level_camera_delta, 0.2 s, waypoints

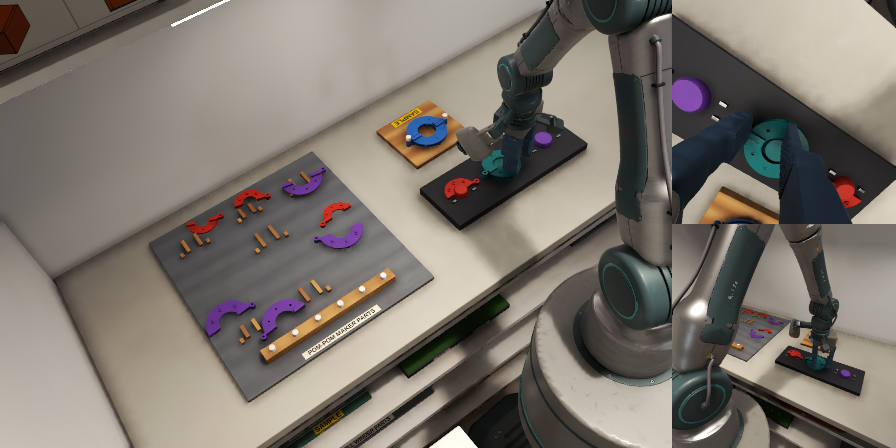R 257 1026 928, 2 100 2, -63 2 -78, 37. Base. Camera 1074, -9 78 61, 99 11 0

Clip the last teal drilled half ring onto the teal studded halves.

R500500499500500500500 B500500500
